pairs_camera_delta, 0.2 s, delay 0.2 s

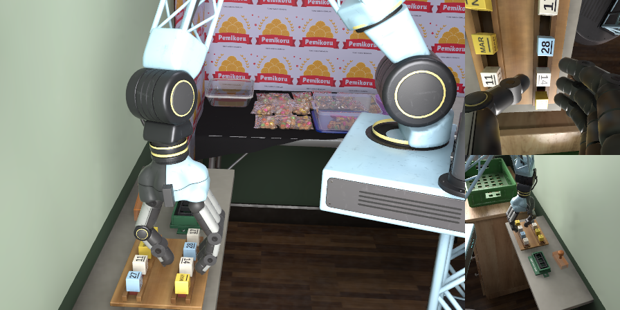R -82 165 1009, 9 92 38, 99 -6 -8, 39, tips 0 -31 176, 30 31 178, 0 31 178, -30 31 178. Camera 599, 2 -92 -38

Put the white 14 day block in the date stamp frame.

position x=+0 y=+10 z=+4 rotation rx=-0.1 ry=-0.1 rz=+0.2 grip=+1 thumb thumb_x=+0 thumb_y=+0 thumb_z=+0 index index_x=+0 index_y=+0 index_z=+0 middle middle_x=+0 middle_y=+0 middle_z=+0 ring ring_x=+0 ring_y=+0 ring_z=+0
